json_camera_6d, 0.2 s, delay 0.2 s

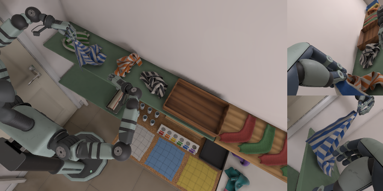R -185 -73 989, -44 1 90, -59 -76 -28, 63, tips 13 1 104, 18 77 105, 4 77 105, -11 78 102. L -381 -310 893, 41 54 74, -91 17 37, 0, tips 13 -36 105, 18 -41 105, 2 -40 106, -10 -38 102. Base. Camera 1431, 6 -42 -91
{"right": {"position": [-0.185, -0.073, 0.989], "rotation": [-0.678, 0.652, -0.339, -0.589, -0.758, -0.280], "gripper": 0.063, "thumb": [0.013, 0.001, 0.104], "index": [0.018, 0.077, 0.105], "middle": [0.004, 0.077, 0.105], "ring": [-0.011, 0.078, 0.102]}, "left": {"position": [-0.381, -0.310, 0.893], "rotation": [-0.072, 0.826, -0.559, -0.911, 0.174, 0.375], "gripper": 0.000, "thumb": [0.013, -0.036, 0.105], "index": [0.018, -0.041, 0.105], "middle": [0.002, -0.040, 0.106], "ring": [-0.010, -0.038, 0.102]}, "base": [0.000, 0.000, 0.000]}

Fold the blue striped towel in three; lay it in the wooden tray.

{"right": {"position": [-0.190, -0.075, 0.991], "rotation": [-0.692, 0.626, -0.359, -0.566, -0.780, -0.269], "gripper": 0.062, "thumb": [0.012, 0.001, 0.104], "index": [0.018, 0.075, 0.105], "middle": [0.004, 0.077, 0.105], "ring": [-0.011, 0.078, 0.102]}, "left": {"position": [-0.381, -0.310, 0.893], "rotation": [-0.073, 0.826, -0.560, -0.910, 0.175, 0.377], "gripper": 0.000, "thumb": [0.017, -0.068, 0.087], "index": [0.016, -0.023, 0.097], "middle": [0.004, -0.029, 0.100], "ring": [-0.010, -0.038, 0.102]}, "base": [0.000, 0.000, 0.000]}
